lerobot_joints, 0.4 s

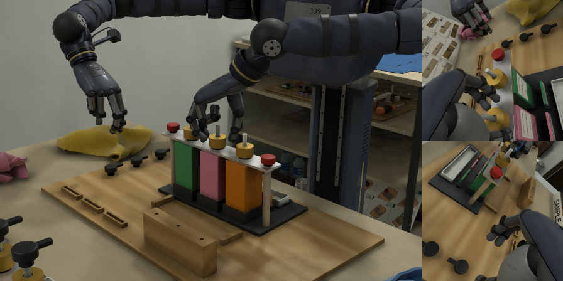R joints 89 52 -92 83 120 -64 -57, 568 -226 933, 0 0 -100, 17 99 0, 50, tips 15 14 124, 23 79 126, 6 79 125, -10 41 66, -21 39 59. L joints 97 37 -98 93 109 -51 -23, 549 59 963, 0 0 -100, -28 96 0, 38, tips 22 -20 124, 24 -75 125, 4 -72 125, -10 -42 57, -22 -41 52. Torso joints 649. Base. Camera 1445 732 1371, -74 -57 -35, -61 79 0
{"right_j1.pos": 89.0, "right_j2.pos": 52.0, "right_j3.pos": -92.4, "right_j4.pos": 82.9, "right_j5.pos": 120.0, "right_j6.pos": -64.1, "right_j7.pos": -57.2, "right_grip.pos": 52, "right_thumb_x.pos": 14.6, "right_thumb_y.pos": 14.0, "right_thumb_z.pos": 124.3, "right_index_x.pos": 23.3, "right_index_y.pos": 79.1, "right_index_z.pos": 125.6, "right_middle_x.pos": 6.5, "right_middle_y.pos": 79.3, "right_middle_z.pos": 125.5, "right_ring_x.pos": -9.7, "right_ring_y.pos": 40.5, "right_ring_z.pos": 66.0, "right_little_x.pos": -21.4, "right_little_y.pos": 38.6, "right_little_z.pos": 59.3, "left_j1.pos": 96.5, "left_j2.pos": 37.0, "left_j3.pos": -97.7, "left_j4.pos": 93.3, "left_j5.pos": 108.8, "left_j6.pos": -51.3, "left_j7.pos": -23.3, "left_grip.pos": 39, "left_thumb_x.pos": 21.8, "left_thumb_y.pos": -20.3, "left_thumb_z.pos": 124.2, "left_index_x.pos": 24.5, "left_index_y.pos": -74.7, "left_index_z.pos": 125.4, "left_middle_x.pos": 3.9, "left_middle_y.pos": -71.7, "left_middle_z.pos": 124.9, "left_ring_x.pos": -10.3, "left_ring_y.pos": -41.8, "left_ring_z.pos": 57.0, "left_little_x.pos": -22.2, "left_little_y.pos": -41.1, "left_little_z.pos": 52.1, "t1.pos": 649.4, "forward.pos": 0.0, "left.pos": 0.0, "turn_left.pos": 0.0}

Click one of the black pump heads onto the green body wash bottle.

{"right_j1.pos": 81.5, "right_j2.pos": 50.9, "right_j3.pos": -92.5, "right_j4.pos": 81.0, "right_j5.pos": 118.3, "right_j6.pos": -58.6, "right_j7.pos": -61.6, "right_grip.pos": 52, "right_thumb_x.pos": 14.6, "right_thumb_y.pos": 14.0, "right_thumb_z.pos": 124.3, "right_index_x.pos": 23.3, "right_index_y.pos": 79.1, "right_index_z.pos": 125.6, "right_middle_x.pos": 6.5, "right_middle_y.pos": 79.3, "right_middle_z.pos": 125.5, "right_ring_x.pos": -9.7, "right_ring_y.pos": 40.5, "right_ring_z.pos": 66.0, "right_little_x.pos": -21.4, "right_little_y.pos": 38.6, "right_little_z.pos": 59.3, "left_j1.pos": 100.2, "left_j2.pos": 39.9, "left_j3.pos": -96.5, "left_j4.pos": 94.6, "left_j5.pos": 111.9, "left_j6.pos": -54.8, "left_j7.pos": -23.6, "left_grip.pos": 44, "left_thumb_x.pos": 16.1, "left_thumb_y.pos": -17.6, "left_thumb_z.pos": 124.2, "left_index_x.pos": 23.6, "left_index_y.pos": -75.5, "left_index_z.pos": 125.3, "left_middle_x.pos": 5.3, "left_middle_y.pos": -75.6, "left_middle_z.pos": 124.8, "left_ring_x.pos": -10.3, "left_ring_y.pos": -40.6, "left_ring_z.pos": 63.8, "left_little_x.pos": -21.6, "left_little_y.pos": -40.0, "left_little_z.pos": 57.1, "t1.pos": 651.4, "forward.pos": 0.0, "left.pos": 0.0, "turn_left.pos": 0.0}
